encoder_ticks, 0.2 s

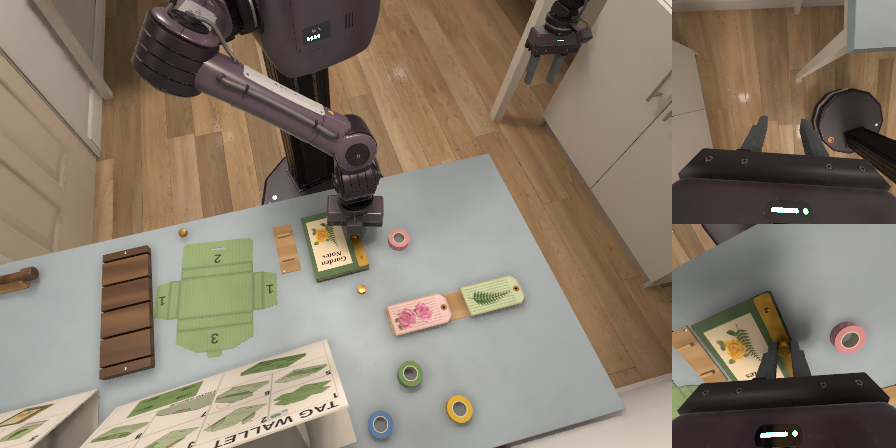R joints 119 22 -136 102 -51 20 -163, 484 -131 39, 0 0 -100, 51 86 0, 18. L joints 37 114 -48 117 -61 17 -97, 354 472 96, 18 -12 -98, -39 -92 4, 46. Torso joints 673. Base. Camera 843 -336 849, -43 19 -88, 47 88 -4
3407,2294,495,3209,1468,2273,189,18,2468,3340,1500,3377,1352,2237,943,46,673,0,0,2048

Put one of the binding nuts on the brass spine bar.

3407,2296,494,3211,1469,2271,188,0,2469,3341,1499,3378,1353,2237,943,46,673,0,0,2048
